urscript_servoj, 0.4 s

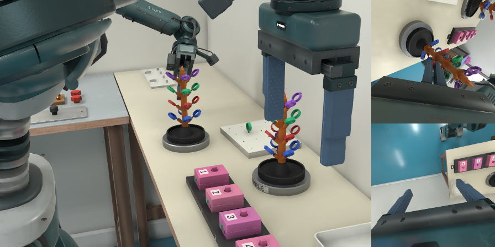R joints 1 102 14 126 -72 95 -142, 315 -362 324, 0 0 -100, 0 100 0, 110. L joints 77 68 -106 69 -41 87 -21, 384 384 123, -30 -69 -66, -3 -69 73, 6. Torso joints 478. Base. Camera 88 -767 515, 24 90 -37, 96 -27 -5
servoj([0.0162, 1.7753, 0.2424, 2.1986, -1.2524, 1.6543, -2.4780]) # right
rq_move(0) # right
servoj([1.3440, 1.1866, -1.8436, 1.2047, -0.7095, 1.5256, -0.3696]) # left
rq_move(242) # left
set_torso([0.478])
set_base([0.000, 0.000, 0.0000])

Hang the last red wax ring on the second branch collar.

servoj([1.3356, 1.1828, -1.8438, 1.2130, -0.7086, 1.5096, -0.3681]) # left
rq_move(255) # left
